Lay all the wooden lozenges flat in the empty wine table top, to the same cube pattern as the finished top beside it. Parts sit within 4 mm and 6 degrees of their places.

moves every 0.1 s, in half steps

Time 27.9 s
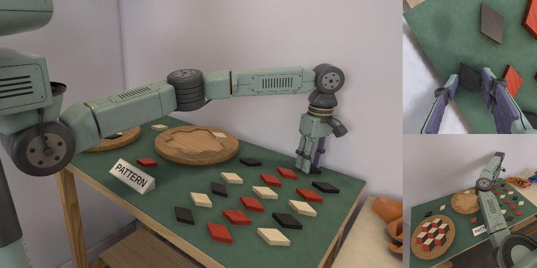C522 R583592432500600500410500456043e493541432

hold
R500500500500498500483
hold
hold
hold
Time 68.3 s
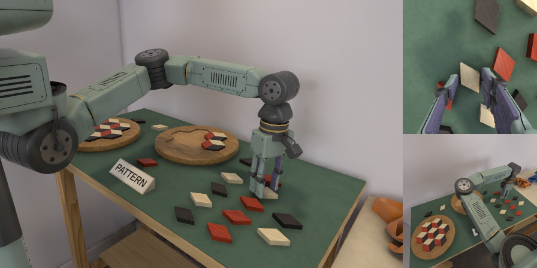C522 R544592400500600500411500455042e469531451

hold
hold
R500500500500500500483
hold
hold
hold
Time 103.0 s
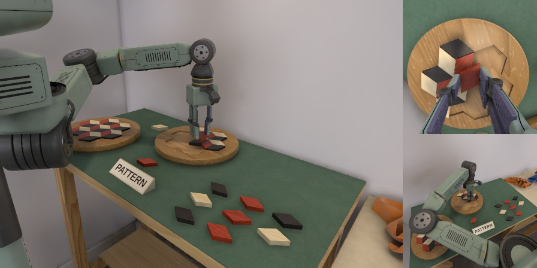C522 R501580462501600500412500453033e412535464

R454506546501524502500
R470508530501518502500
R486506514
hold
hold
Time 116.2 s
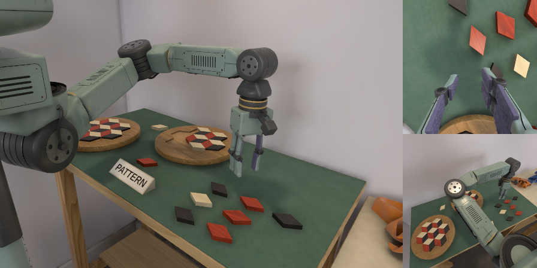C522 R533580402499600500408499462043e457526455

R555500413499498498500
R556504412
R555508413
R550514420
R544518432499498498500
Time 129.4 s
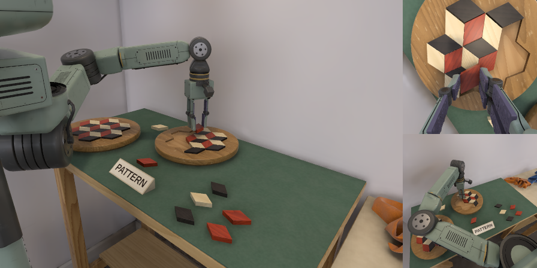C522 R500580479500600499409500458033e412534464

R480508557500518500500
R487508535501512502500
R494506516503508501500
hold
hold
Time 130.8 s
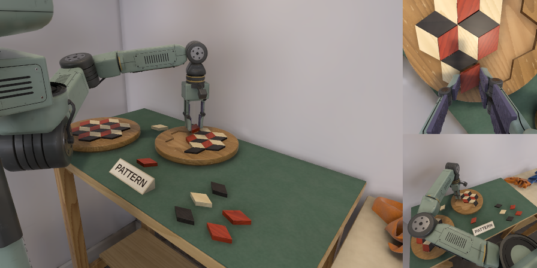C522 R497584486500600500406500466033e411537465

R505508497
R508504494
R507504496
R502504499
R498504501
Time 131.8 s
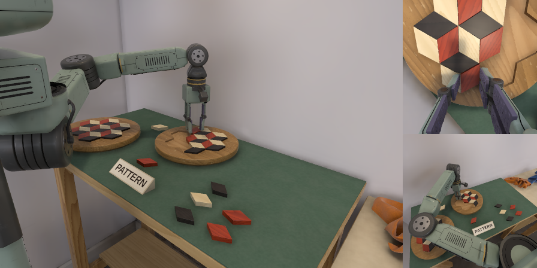C522 R498586485500600500406500466036e411538465

hold
hold
hold
R501488502
R499474503500498500506
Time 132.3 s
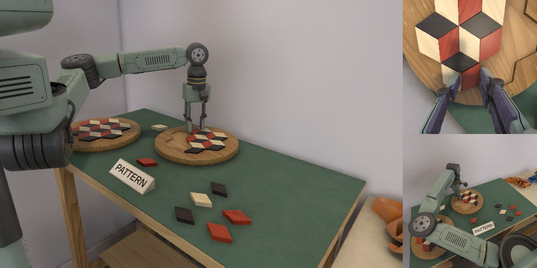C522 R498584485500600500406500466036e411537465

R487472506500488500500
R473478513500478500500
R454488528500472500500
R439494538500468500500
R430498542498466501500
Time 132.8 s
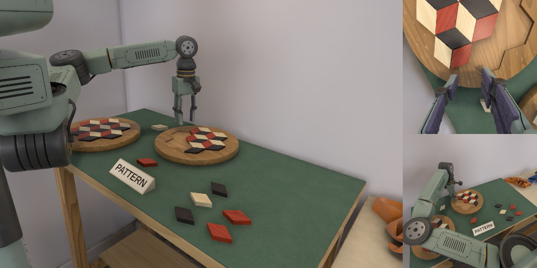C522 R487580492500600500416500445042e404535463

R426500545498466501500
R425504546500466500500
R428508544500468500500
R433516540500468500500
R441520535501472502500
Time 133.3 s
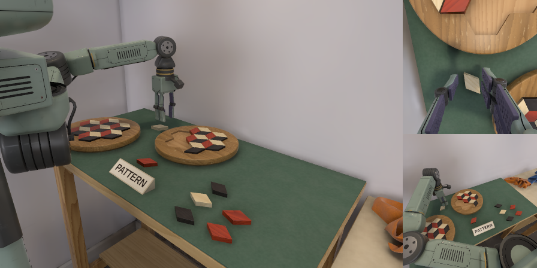C522 R468583503500600499437500422042e392536460

R457518526501478502500
R474510515500484500500
R487506506
R497502502
hold
hold
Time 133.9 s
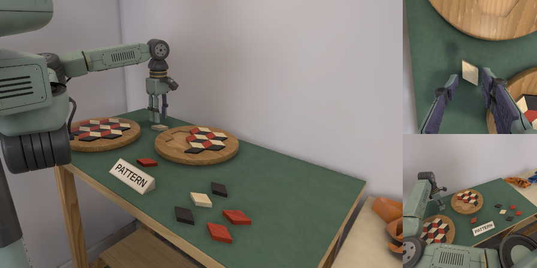C522 R463585507500600499445500417042e388537458

R500518500
R499536498
R499538498
R500526500
R500512500
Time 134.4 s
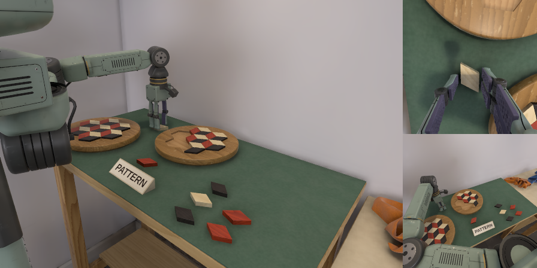C522 R463592506500600499445500417042e387540459

R500504500
R500502500
R500500500500500500483
R500500500
hold
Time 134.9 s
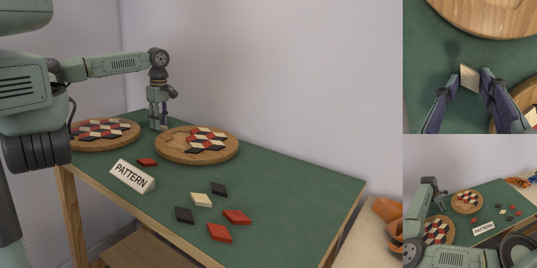C522 R463592506500600499445500417037e387540459

hold
hold
hold
hold
hold
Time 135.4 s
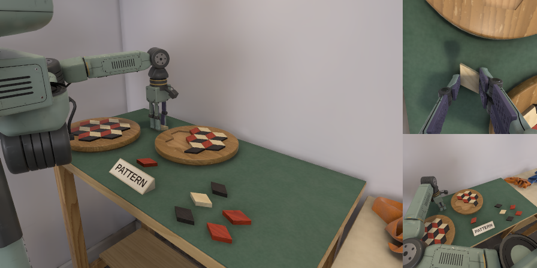C522 R463592506500600499445500417033e387540459

R500480500
R502462499
R511454491500510500500
R521456481501522502500
R535468469501528502500
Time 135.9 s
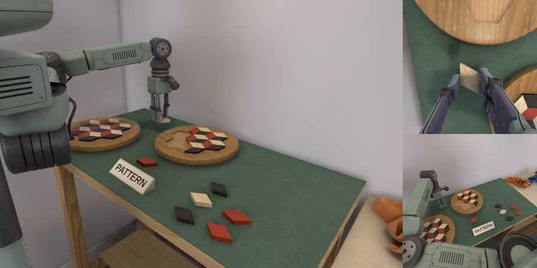C522 R466582504500600500436500423033e389536458

R544478458500532500500
R550488452500534500500
R555494449500534500500
R556500448497532499500
R556502450497532499500
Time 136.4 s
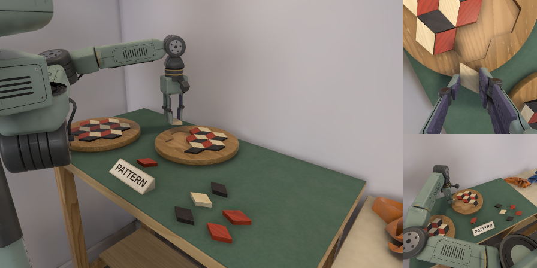C522 R480580490500600500416500446033e396534461

R551502454499532498500
R543504459500530500500
R532506472500522500500
R521508481500516500500
R511506491
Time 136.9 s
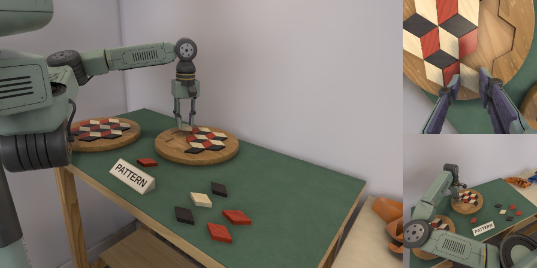C522 R489582482499600500406500465033e402535463

hold
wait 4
R498500501
hold
hold
hold
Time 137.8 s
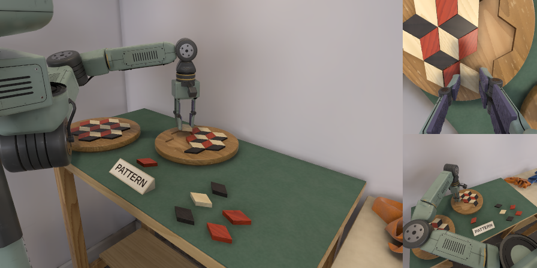C522 R489582482500600500406500465033e402535463

R500508500
R500516500
R500518500
R500512500
R503506501
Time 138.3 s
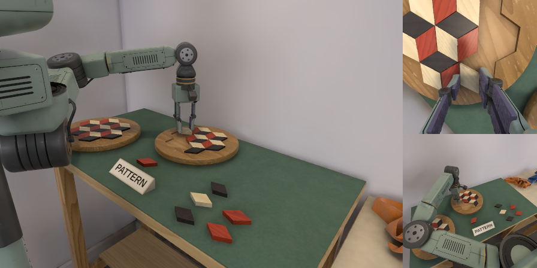C522 R489585482500600500406500465033e402537463

R506504501
R503504501
R501506502
hold
hold
hold
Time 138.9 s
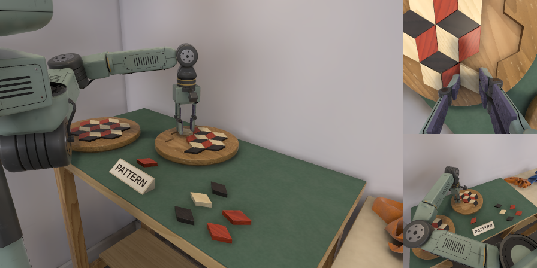C522 R490586482500600500406500465033e403537463

R500502500500500500510
R500502500500500500503
hold
hold
hold
hold
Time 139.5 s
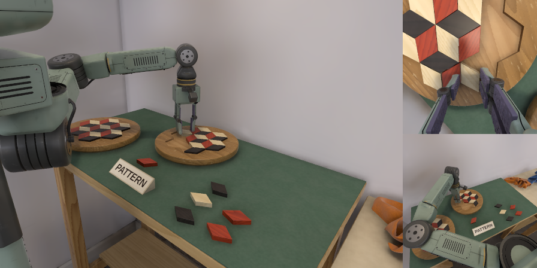C522 R490586482500600500406500465036e402537463

R501488502
R502474499500502500506
R506472484500504500500
R512478463500506500500
R519488439500506500500
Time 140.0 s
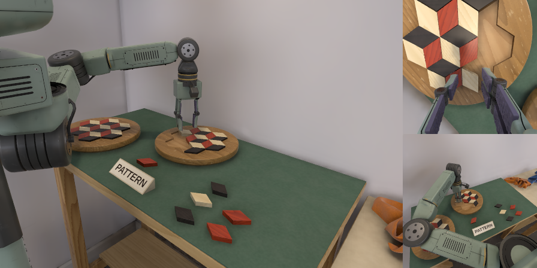C522 R492581477500600500405500468042e403535463

R526494417500508500500
R530498408500508500500
R532500401498508501500
R532500401498508501500
R532500401499510498500
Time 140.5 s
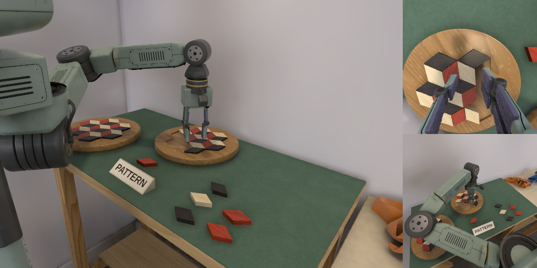C522 R500580452499600500403500475042e410532463

R533500398499510498500
R532500397498508501500
R533500398498508501500
R534500400499508498500
R532504401499508498500
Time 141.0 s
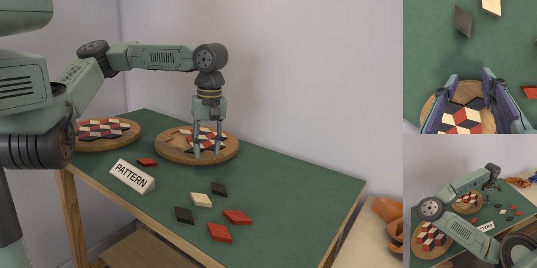C522 R509580424500600500401500483042e426528463

R531508399497510499500
R528516409498510501500
R527520422500508500500
R518516444
R512510463499504498500
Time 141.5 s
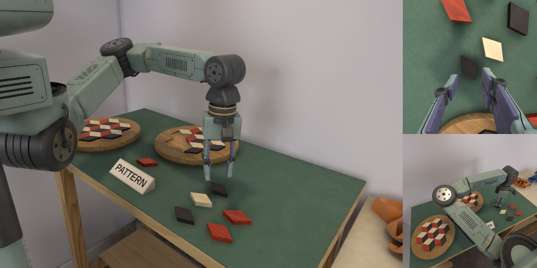C522 R515584404499600501401500490042e444525460

R505506482
hold
hold
hold
R501518502
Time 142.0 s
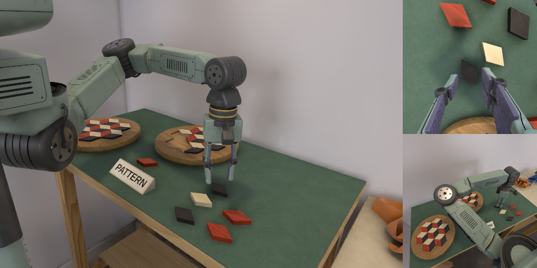C522 R515585402500600500400500491042e445526459

R503536501
R502536499
R500526500
hold
R500506500
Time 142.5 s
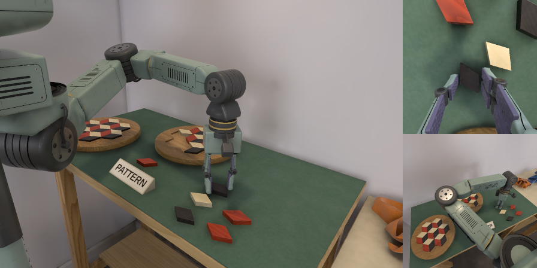C522 R515592402500600500400500491042e446529460

hold
R500500500500500500483
hold
hold
hold
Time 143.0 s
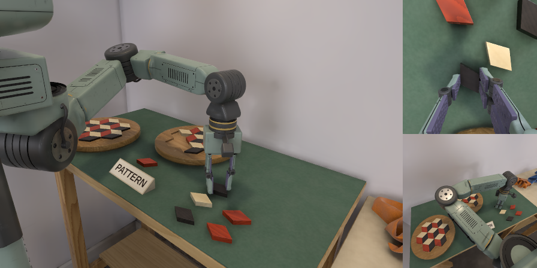C522 R515592402500600500400500491034e446529460

hold
hold
hold
hold
R500482500
R498462501500498500500
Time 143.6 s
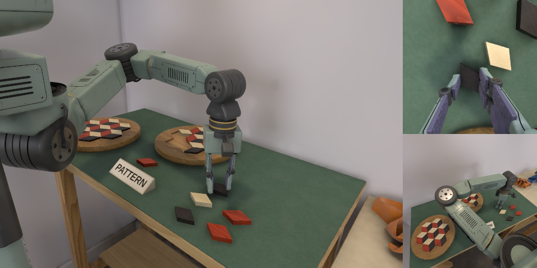C522 R516591402500600500400500491033e446528460

R495454513500488500500
R487456528500476500500
R482466548498466501500
R475478563500464500500
R470488573500462500500
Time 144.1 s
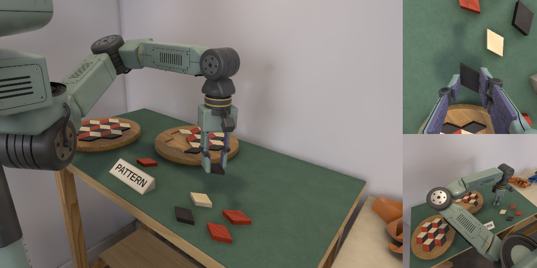C522 R512581412500600499405500469033e436523461

R467496580500460500500
R467500580500460500500
R467500580501462502500
R469500579501462502500
R470500578501462502500
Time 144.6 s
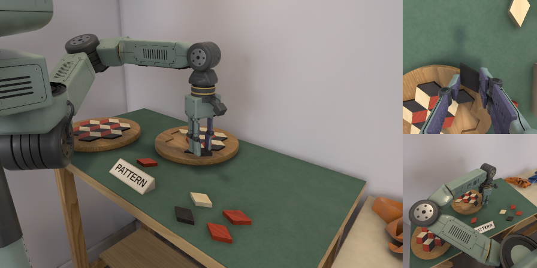C522 R503580433500600499422500437033e417524461

R469500579500462500500
R469500579500462500500
R467500580503462501500
R468500577503462501500
R468500577500462500500
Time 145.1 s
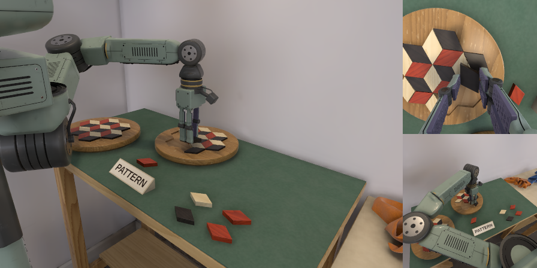C522 R495580454500600500450500414033e404524460

R469500576500462500500
R471502572501464502500
R475504560501466502500
R481506544502474499500
R488508529502482499500
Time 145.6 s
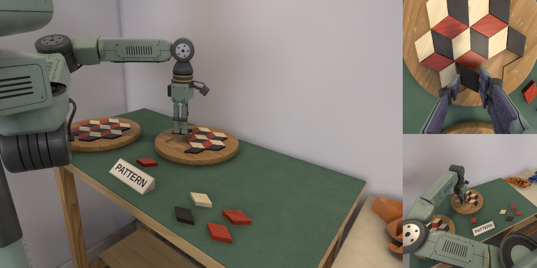C522 R487581472500600499479499402033e398524458

R495506513
hold
hold
hold
hold
R502508499
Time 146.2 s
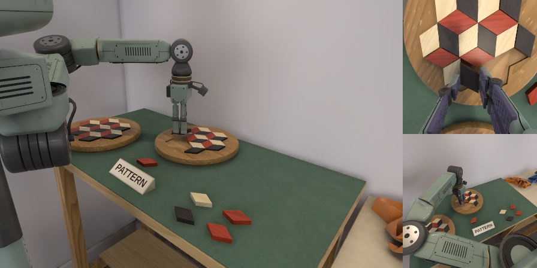C522 R487582473500600500482500402033e398525458

R502516499500498500500
R502518499
R501512502
R507506503
R511504505
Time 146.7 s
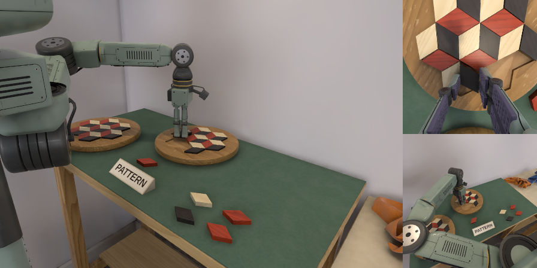C522 R488585474500600500483500401033e398526459

R508504502
R503504501
R500504500
R498502501
hold
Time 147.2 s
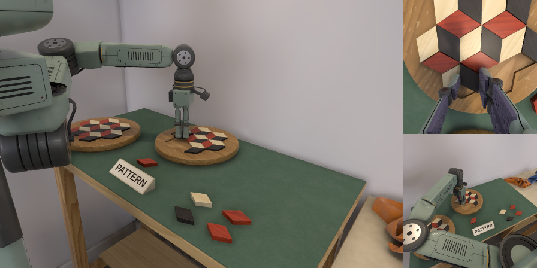C522 R488586474500600500483500401033e399526459

R500500500500500500510
R500500500500500500503
hold
hold
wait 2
R500488500
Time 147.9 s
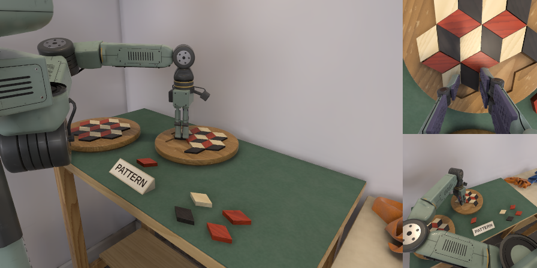C522 R488586474500600500483500401037e399527459

R501474497500500500506
R504472481500502500500
R509478460
R516488434
R522494411500502500500e516504506
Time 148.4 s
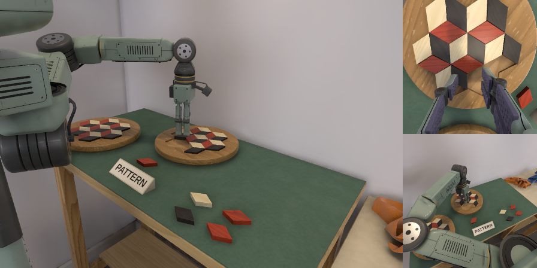C522 R490580466501600500482500402042e400523458

R523498398e526518514
R524500392498502501500e532508512
R525500390498502501500
R526500391500502500500
R526500391e559512513
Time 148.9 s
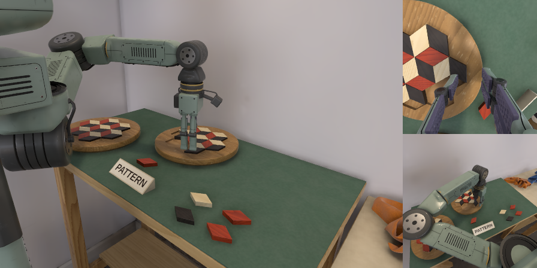C522 R497580437500600501481501402042e409522460

R526500391497502499500e569518514
R527502393497502499500e572496503
R526500391e582496500
R525500390500502500500e595512501
R526500391
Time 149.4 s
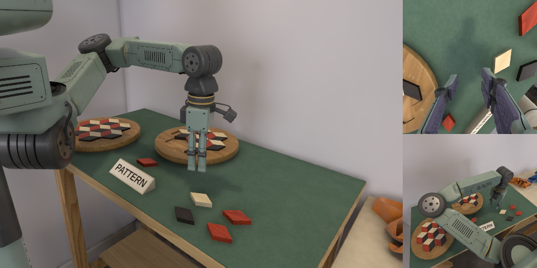C522 R503580407500600501479501402042e431524461

R527500393497502499500e601502482
R526500391497502499500e606512479
R526504391497502499500e605500466
R524508392500502500500e602490455
R522514403500502500500e601516456
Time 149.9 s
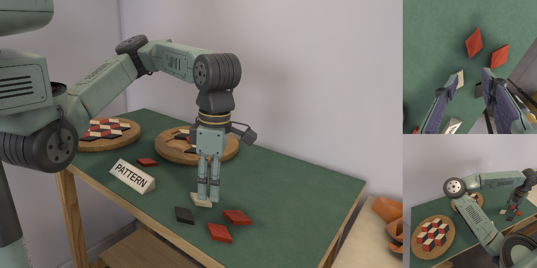C522 R510581378500600500477500403042e460523453

R520520415499502498500e590528461
R516518438497502499500e560514467
R510510462
R504506481
R501502494
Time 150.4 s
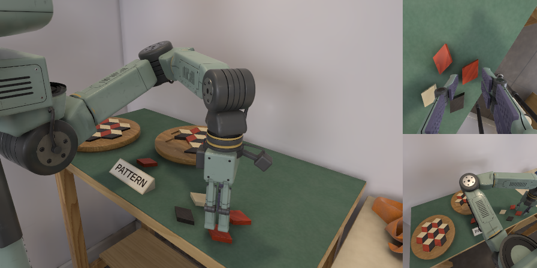C522 R513585363500600500476500403042e475525445

hold
hold
R500518500
R501536502
R501536502500502500500
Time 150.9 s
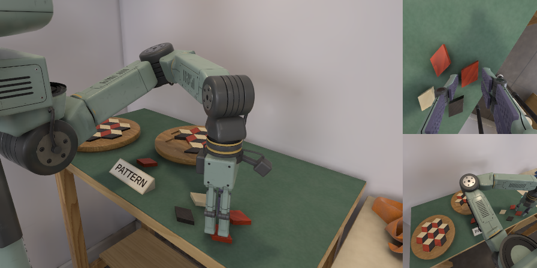C522 R514588363500600500476500403042e475527445

R501524502
R500512500
R500506500
R500502500
hold
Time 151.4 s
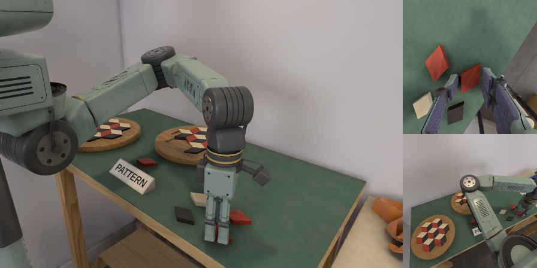C522 R514592363500600500475500403042e475529445

R500500500500500500483
hold
hold
hold
hold
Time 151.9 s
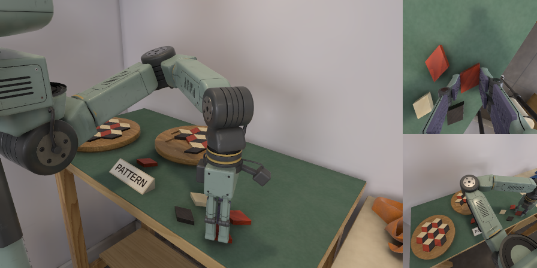C522 R514592363500600500475500403034e475529445

hold
R500500500500500500491
hold
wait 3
R500480500
R499460503
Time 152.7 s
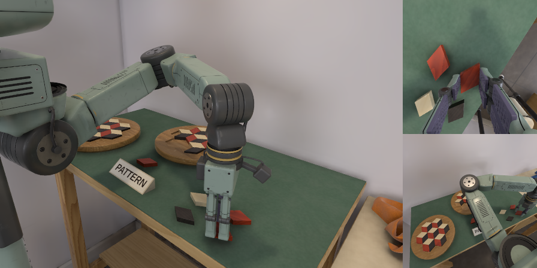C522 R514589363500600499475499403033e475528445

R494454516500508500500
R490458536500518500500
R485466561500526500500
R480478578500528500500
R476490591500528500500
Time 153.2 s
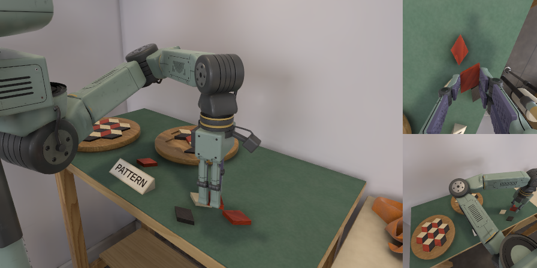C522 R510580378501600499457499410033e464528453

R475498599501528502500e420540549
R477500598501528502500e420540542
R475500599503528501500e406510532
R475500599503528501500e399496525
R475500596501528502500e404488514
